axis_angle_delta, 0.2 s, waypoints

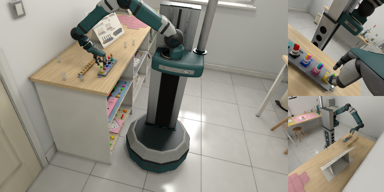R 110 -444 878, -10 4 -99, -3 100 4, 13, tips 15 27 125, 15 66 126, 6 44 73. Base. Camera 1166 61 1526, -77 -15 -62, -23 97 6

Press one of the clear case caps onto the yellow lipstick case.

position: -0.1 0.1 2.7; rotation: -0.23 0.72 0.65 0.2; gripper: 1.3; thumb: 0.0 0.0 0.0; index: 0.0 0.0 0.0; middle: 0.0 0.0 0.0
base: 0.0 0.0 0.0
